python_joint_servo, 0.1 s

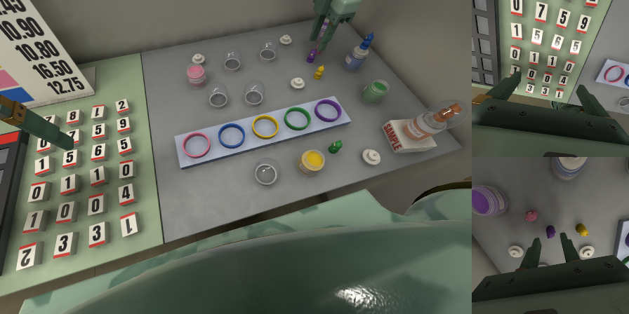R joints 119 50 -110 72 132 -100 140, 616 -394 863, 0 1 -100, -100 -1 0, 39. L joints 105 63 -63 134 161 -139 127, 389 254 963, 1 0 -100, 1 -100 0, 110. Torso joints 184. Base. Camera 195 -17 1191, 38 -11 -92, -29 -96 0
right.servo_j([2.072, 0.876, -1.912, 1.250, 2.308, -1.751, 2.440])
right.gripper.move(0.039)
left.servo_j([1.832, 1.094, -1.104, 2.335, 2.806, -2.422, 2.222])
left.gripper.move(0.110)
torso.move(0.184)
base.move(0.000, 0.000, 0.000)

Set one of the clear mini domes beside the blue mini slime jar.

right.servo_j([2.071, 0.872, -1.909, 1.247, 2.309, -1.756, 2.426])
